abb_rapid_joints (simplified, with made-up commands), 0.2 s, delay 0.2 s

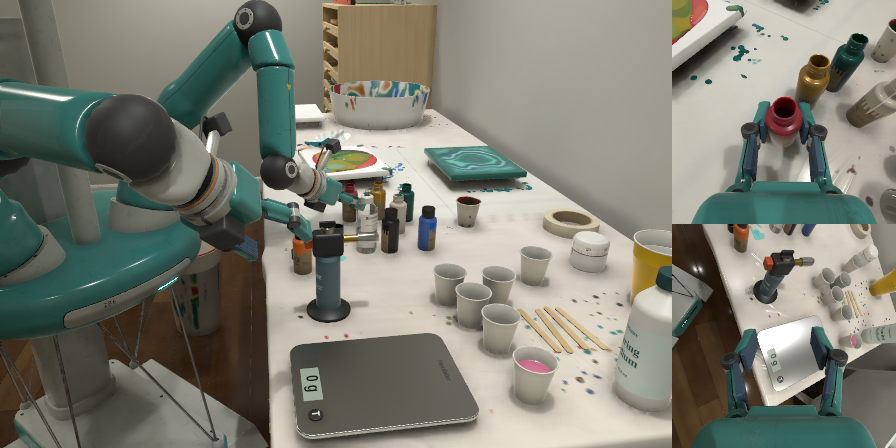R joints -4 59 31 26 89 58, 645 -50 201, -2 72 -69, 81 41 41, 64. L joints 8 33 131 -103 76 -19, 416 435 43, 15 85 -50, 98 -18 -1, 33. Torso joints 400. Camera 1044 -457 473, -55 73 -41, 80 60 -1
T_ROB_R: MoveAbsJ [-4.2,58.7,31.1,26.3,89.3,58.0], v10, fine, tool0;
T_ROB_R: g_MoveTo 64.0;
T_ROB_L: MoveAbsJ [7.7,33.1,131.3,-103.2,75.7,-19.4], v10, fine, tool0;
T_ROB_L: g_MoveTo 32.9;
Set_torso [400.2];

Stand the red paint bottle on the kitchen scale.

T_ROB_R: MoveAbsJ [4.0,59.4,39.2,40.9,75.6,67.3], v300, fine, tool0;
T_ROB_L: MoveAbsJ [4.4,24.6,130.9,-98.0,75.5,-28.4], v300, fine, tool0;
T_ROB_L: g_MoveTo 32.0;
